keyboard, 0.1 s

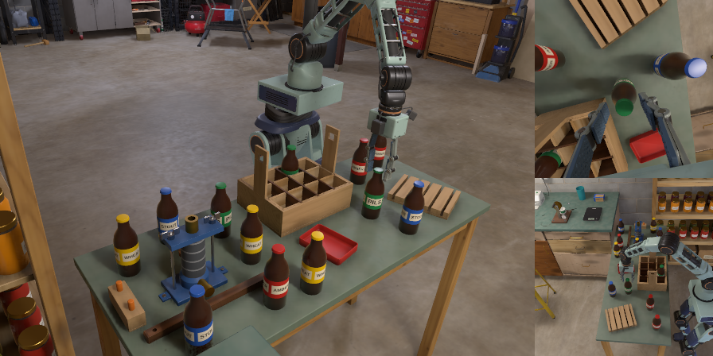R 363 614 1172, 0 100 0, 62 -1 -79, 58. Base. Camera 779, 2 49 87, 100 -5 0

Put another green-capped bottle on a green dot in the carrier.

> x40
